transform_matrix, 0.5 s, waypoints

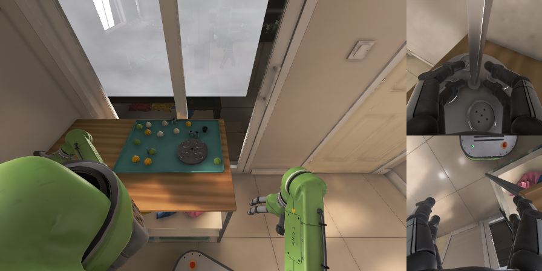R 369 -119 60, 0 0 -100, 0 100 0, 126, tips 18 -74 147, 18 74 147, -18 74 147, -18 -74 147. L 109 827 56, -68 48 -56, 58 82 0, 31, tips 18 23 147, 18 -23 147, -18 -24 147, -18 24 147. Base. Head 25 46. Camera 105 37 674, 63 29 -72, 42 -91 0
right matrix: -1.000 0.000 -0.001 0.369 0.000 1.000 -0.001 -0.119 0.001 -0.001 -1.000 0.060; gripper: 0.126; thumb: 0.018 -0.074 0.147; index: 0.018 0.074 0.147; middle: -0.018 0.074 0.147; ring: -0.018 -0.074 0.147
left matrix: -0.454 0.579 -0.677 0.109 0.320 0.815 0.483 0.827 0.831 0.003 -0.556 0.056; gripper: 0.031; thumb: 0.018 0.023 0.147; index: 0.018 -0.023 0.147; middle: -0.018 -0.024 0.147; ring: -0.018 0.024 0.147
base: 0.000 0.000 0.000
head: 0.436 0.799

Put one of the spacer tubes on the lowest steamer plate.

right matrix: -1.000 0.000 -0.002 0.369 0.000 1.000 0.000 -0.120 0.002 0.000 -1.000 0.060
left matrix: -0.345 0.779 -0.524 0.217 0.432 0.628 0.648 0.761 0.833 -0.003 -0.553 0.097; middle: -0.018 -0.025 0.147
head: 0.434 0.799
